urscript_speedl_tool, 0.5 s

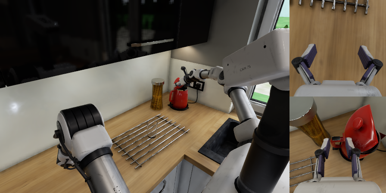R 260 500 1214, -38 62 69, 88 3 47, 38. L -198 661 580, 43 77 48, 75 0 -66, 96. Camera 1632, 1 44 90, 100 -1 0

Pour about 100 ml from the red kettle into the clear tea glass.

speedl(in_tool([-0.075, -0.048, 0.059, 0.00, 0.00, 0.00]), a=5) # right
rq_move(154) # right
speedl(in_tool([-0.001, 0.000, 0.000, 0.00, 0.00, 0.00]), a=5) # left
rq_move(0) # left
